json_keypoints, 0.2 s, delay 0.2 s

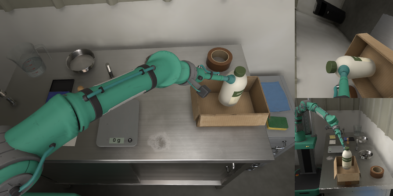R 725 532 224, 76 31 -58, -34 -57 -75, 0. Camera 499 89 829, -8 53 -85, 100 2 -8
{"arm": {"points": [633.8, 495.2, 293.4, 727.9, 537.9, 231.6, 721.2, 526.4, 216.7]}}

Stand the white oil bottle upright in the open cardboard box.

{"arm": {"points": [633.1, 494.7, 234.2, 727.2, 537.3, 172.4, 720.5, 525.8, 157.4]}}
